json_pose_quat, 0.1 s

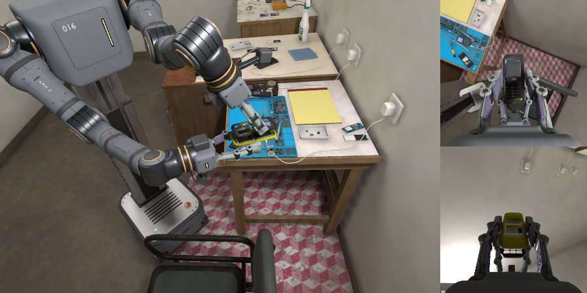R 680 117 384, 36 93 -4, -93 36 0, 48. L 687 133 439, 16 42 -89, 93 -36 0, 45. Camera 1001 -205 817, -57 42 -70, 66 74 -10
{"right": {"position": [0.680, 0.117, 0.384], "rotation": [0.574, -0.407, 0.594, 0.391], "gripper": 0.048}, "left": {"position": [0.687, 0.133, 0.439], "rotation": [0.132, -0.803, -0.548, -0.193], "gripper": 0.045}}

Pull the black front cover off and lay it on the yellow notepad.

{"right": {"position": [0.680, 0.117, 0.355], "rotation": [0.573, -0.407, 0.594, 0.391], "gripper": 0.040}, "left": {"position": [0.686, 0.133, 0.409], "gripper": 0.037}}
